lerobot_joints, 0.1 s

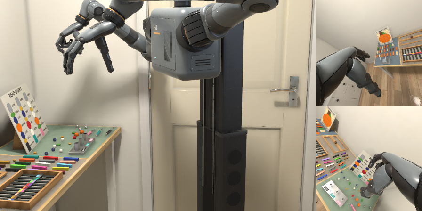R joints -26 56 53 135 71 -91 22, 374 -491 437, 1 4 -100, 98 -20 0, 40, tips 17 5 121, 27 79 113, 6 44 75, -13 40 66. L joints 78 117 -65 128 -87 56 -143, 464 273 471, 6 -1 -100, -100 0 -6, 96, tips 17 13 122, 29 -106 123, 6 -107 125, -18 -107 121. Torso joints 804. Base. Camera 723 1417 639, -36 -90 -23, -93 38 -2
{"right_j1.pos": -26.2, "right_j2.pos": 56.3, "right_j3.pos": 52.7, "right_j4.pos": 135.0, "right_j5.pos": 70.8, "right_j6.pos": -91.2, "right_j7.pos": 21.8, "right_grip.pos": 42, "right_thumb_x.pos": 17.1, "right_thumb_y.pos": 5.0, "right_thumb_z.pos": 121.4, "right_index_x.pos": 26.8, "right_index_y.pos": 79.5, "right_index_z.pos": 113.3, "right_middle_x.pos": 5.6, "right_middle_y.pos": 43.9, "right_middle_z.pos": 75.3, "right_ring_x.pos": -13.1, "right_ring_y.pos": 40.0, "right_ring_z.pos": 66.5, "left_j1.pos": 78.4, "left_j2.pos": 117.5, "left_j3.pos": -65.2, "left_j4.pos": 127.7, "left_j5.pos": -87.4, "left_j6.pos": 56.2, "left_j7.pos": -143.1, "left_grip.pos": 100, "left_thumb_x.pos": 16.9, "left_thumb_y.pos": 12.6, "left_thumb_z.pos": 122.0, "left_index_x.pos": 29.1, "left_index_y.pos": -106.0, "left_index_z.pos": 123.5, "left_middle_x.pos": 5.6, "left_middle_y.pos": -106.9, "left_middle_z.pos": 124.6, "left_ring_x.pos": -18.0, "left_ring_y.pos": -107.0, "left_ring_z.pos": 121.0, "t1.pos": 803.6, "forward.pos": 0.0, "left.pos": 0.0, "turn_left.pos": 0.0}

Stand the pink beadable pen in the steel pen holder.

{"right_j1.pos": -30.1, "right_j2.pos": 50.5, "right_j3.pos": 48.0, "right_j4.pos": 136.2, "right_j5.pos": 61.1, "right_j6.pos": -86.7, "right_j7.pos": 26.4, "right_grip.pos": 27, "right_thumb_x.pos": 17.1, "right_thumb_y.pos": 16.4, "right_thumb_z.pos": 107.4, "right_index_x.pos": 25.9, "right_index_y.pos": 70.7, "right_index_z.pos": 108.7, "right_middle_x.pos": 5.6, "right_middle_y.pos": 44.0, "right_middle_z.pos": 75.9, "right_ring_x.pos": -13.5, "right_ring_y.pos": 39.8, "right_ring_z.pos": 66.8, "left_j1.pos": 78.4, "left_j2.pos": 117.4, "left_j3.pos": -65.2, "left_j4.pos": 127.7, "left_j5.pos": -87.4, "left_j6.pos": 56.1, "left_j7.pos": -143.1, "left_grip.pos": 100, "left_thumb_x.pos": 16.8, "left_thumb_y.pos": 12.6, "left_thumb_z.pos": 122.0, "left_index_x.pos": 29.1, "left_index_y.pos": -106.0, "left_index_z.pos": 123.5, "left_middle_x.pos": 5.6, "left_middle_y.pos": -106.9, "left_middle_z.pos": 124.6, "left_ring_x.pos": -18.0, "left_ring_y.pos": -107.0, "left_ring_z.pos": 121.0, "t1.pos": 803.7, "forward.pos": 0.0, "left.pos": 0.0, "turn_left.pos": 0.0}
